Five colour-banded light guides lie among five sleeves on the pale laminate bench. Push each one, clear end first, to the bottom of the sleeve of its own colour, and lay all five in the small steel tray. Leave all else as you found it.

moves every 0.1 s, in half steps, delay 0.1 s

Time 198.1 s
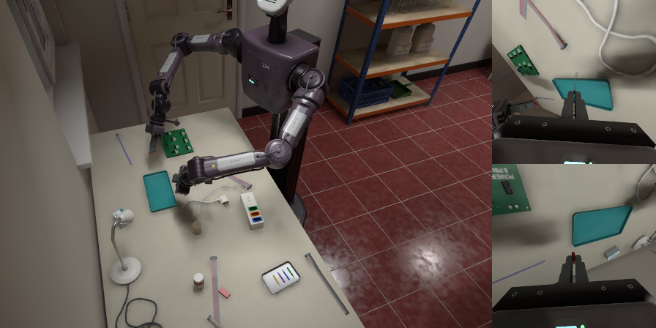C544 R404765541479584449542461418005e432683647 L435768497459576550494553415002e538701474

R597482474487494488500 L405482553541454484500
R595482474488494490500 L410482556541454484500
R587482475488496490500 L438482562539458485500
R574484474490498491500 L468482563536466486500
R545490472493498494500 L503486548524480491500
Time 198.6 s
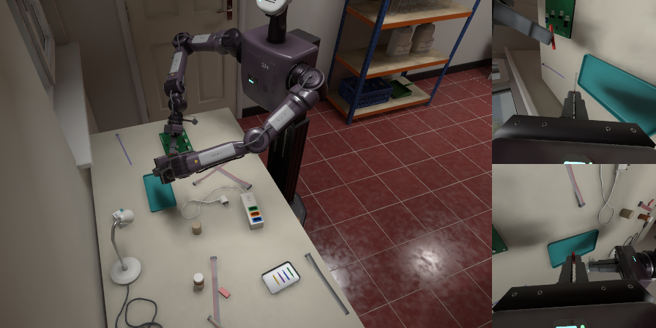C544 R428760534490579439541447425005e433684649 L412764513447562558535578448002e519700490

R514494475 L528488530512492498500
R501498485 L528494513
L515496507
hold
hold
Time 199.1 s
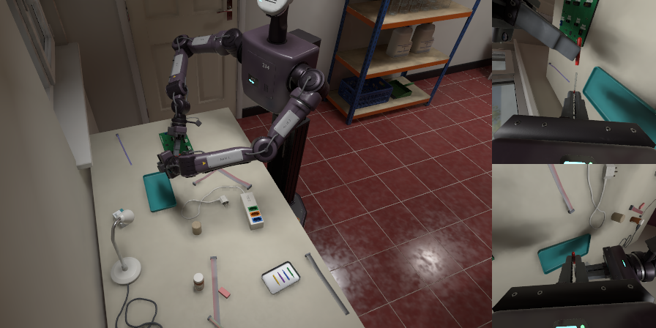C544 R432759529491578438540445427005e433686647 L415762519445558560539581457002e526709490

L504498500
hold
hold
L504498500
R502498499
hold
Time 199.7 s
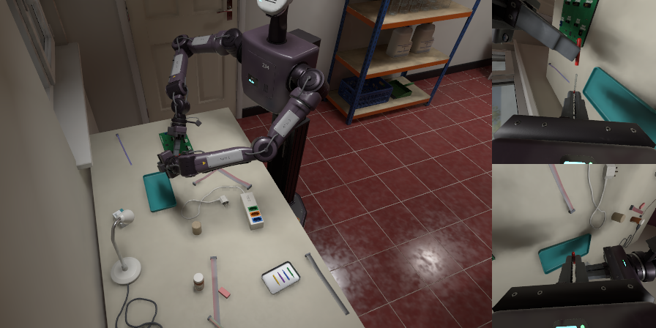C544 R432759530491578438540445427005e433686647 L416762519445558560539581457002e527709490

R502500499
hold
hold
hold
B500502504
B502507516
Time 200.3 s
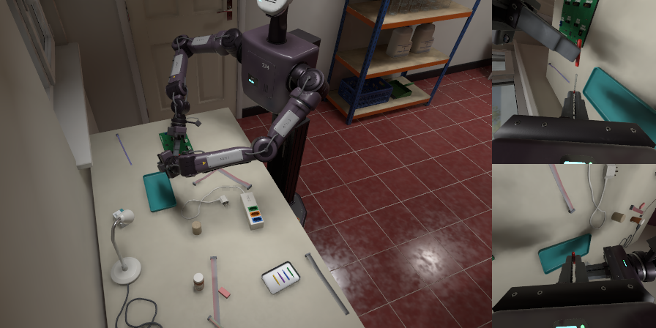C544 R432759529491578437540445427005e433686647 L416762519445558559539581457002e527709490

B504514533
B505520548
B505525559
B505528564
R503496503 B505528563
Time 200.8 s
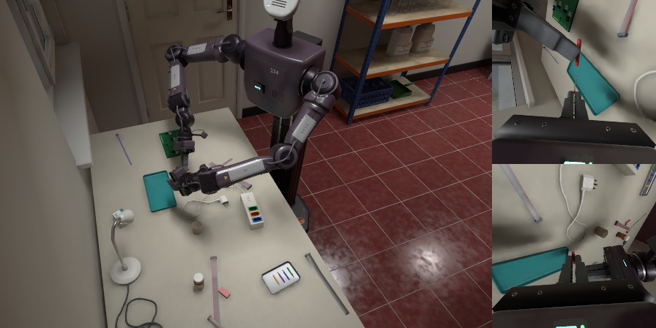C544 R448760502502578437552445434005e429687622 L433762488436558550546581464002e545709480

B505525558
B504520548
B503513533
B502506516
B502503510
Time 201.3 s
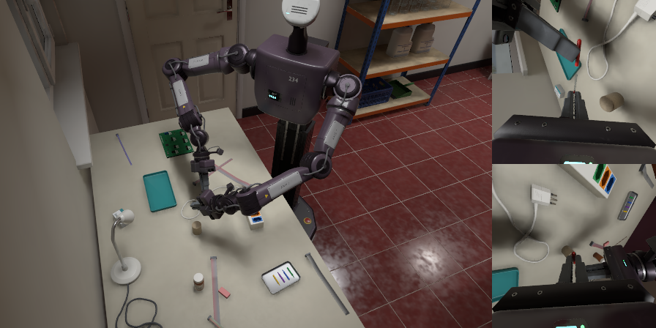C544 R471759476513578439563446444005e431686588 L459762460428558537551581473002e572710471

B504506519
B508512535
B512518550
B514522560
B514524564
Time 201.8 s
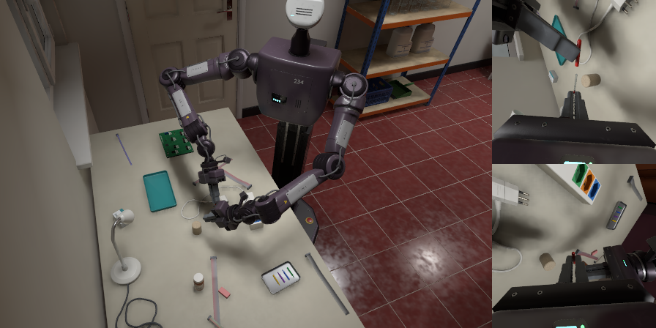C544 R485759459521577440569445453005e432687568 L476762442424559528555581480002e585709468

B514523562
B512520556
B509516545
B506510530
B503504513
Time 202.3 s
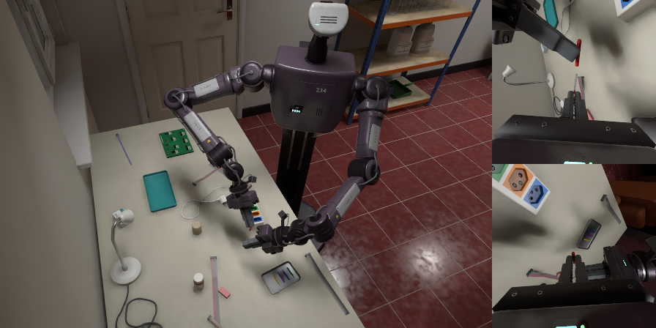C544 R517759435533578446578446468005e443686529 L511762417419558511558581492002e614710465

L498498505499498498500
hold
L501498502
hold
hold
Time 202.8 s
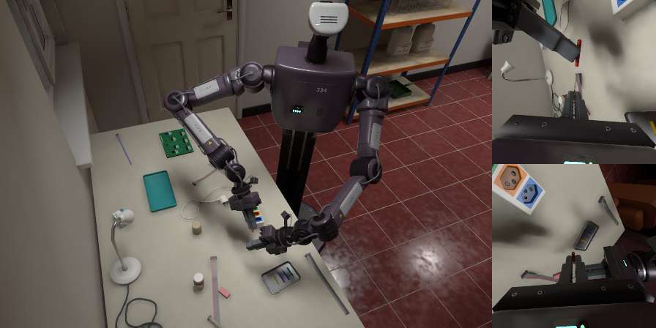C544 R518759435533577446578445469005e444686525 L512762416420559510559581492002e617710465

hold
hold
hold
L505496507492490501500
L507494508486482503500
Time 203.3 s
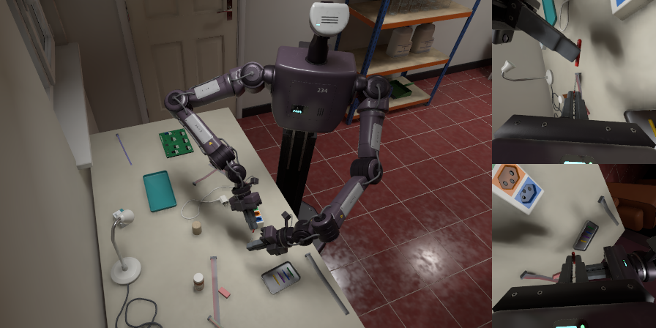C544 R518759434533578446578445469005e444686525 L513762416420559508558581492002e617710465

L507494508491486504500
L504494505496494501500
hold
L501500502
hold
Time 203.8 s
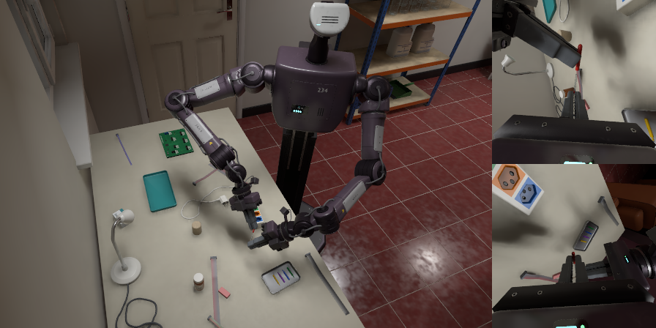C544 R518759434533578447578445469005e444686525 L514761417419558498558581493002e624717470

hold
hold
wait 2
L503498503
hold
hold
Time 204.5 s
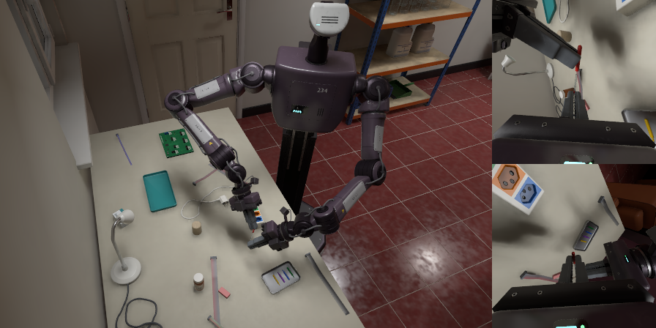C544 R518759434533578447578445469005e444686525 L514761417419558498558581492002e624717471

hold
L504496505
L504496509
L504498509
L505498507
L505498509
